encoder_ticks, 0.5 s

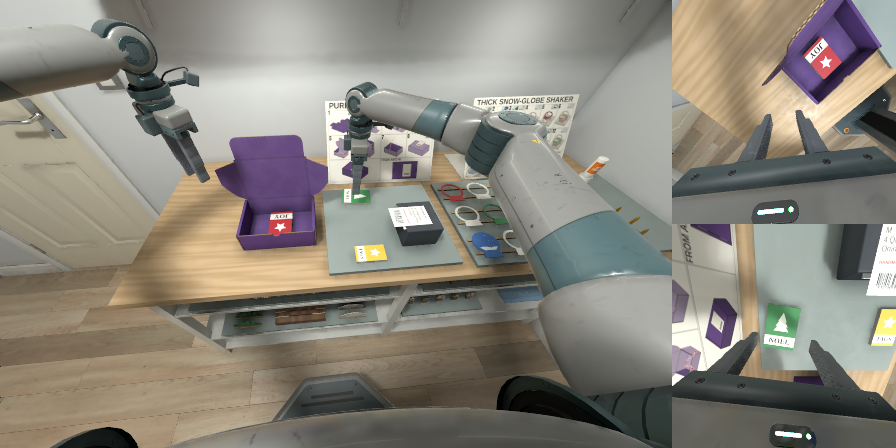R joints 89 20 -90 66 90 -89 143, 744 -134 900, -1 1 -100, -99 13 2, 96. L joints 112 44 -107 91 106 -89 6, 645 304 1036, 0 0 -100, -62 -79 0, 44. Torso joints 665. Base. Head -6 49. Camera 135 -6 1387, 65 -7 -76, -10 -100 0
3055,2275,1023,2795,3068,1036,3678,96,3326,2553,832,3088,3250,1040,2121,44,665,0,0,2048,1984,2603

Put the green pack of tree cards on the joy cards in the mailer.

3030,2276,1017,2785,3043,1060,3681,96,3326,2553,832,3088,3251,1040,2121,44,665,0,0,2048,1986,2602
